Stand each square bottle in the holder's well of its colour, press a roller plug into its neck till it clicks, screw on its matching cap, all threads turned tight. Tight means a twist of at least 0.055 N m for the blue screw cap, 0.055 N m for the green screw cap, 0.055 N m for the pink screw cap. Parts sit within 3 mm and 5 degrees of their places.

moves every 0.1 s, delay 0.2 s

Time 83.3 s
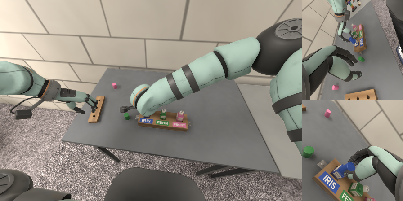C552 R495606323499600500513500599018t513524604i520556605m505554605e557525297 L439589308500600500407500464023t512478604i520443605m505443605e375518248 E508545

R501499499500515499500t500499500i500501500m500501500
R502499499500505499500t500499500i500501500m500501500
Rt500498500i500502500m500502500
Rt500498500i500503500m500503500
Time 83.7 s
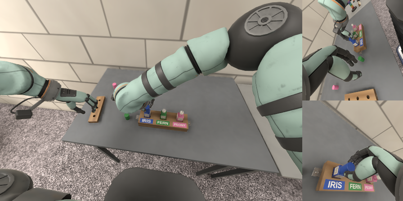C552 R495606323500600500558500582020t512523604i520556605m505555605e543520294 L439589308500600500407500464023t512478604i520443605m505443605e376518248 E508545

Rt500495500i500505500m500506500
hold
hold
R501498499500479500500
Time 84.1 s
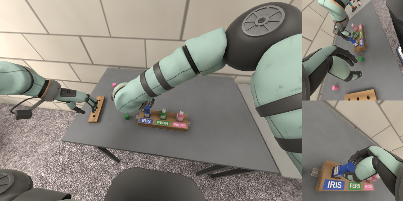C552 R495606322500600500559500581026t512520604i520559605m505558605e542520294 L439589308500600500407500464023t512478604i520443605m505443605e375518248 E508545

R501498500500458500500
R501499499500450501500
R502499499500449501500 L502498499
R501499499500449500500m501500500
